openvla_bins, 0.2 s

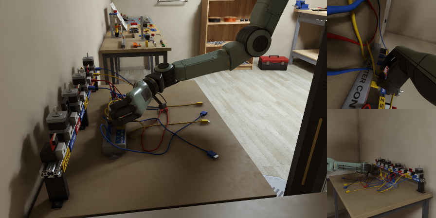R -171 37 803, -89 45 0, 16 30 -94, 1, tips 20 40 128, 25 66 132, 8 54 76, -13 52 68. Base. Camera 434, -1 -90 -43

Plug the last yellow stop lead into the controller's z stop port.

129 124 127 133 127 130 0 128 128 128 128 128 128 128 128 128 128 128 128 128 128 128
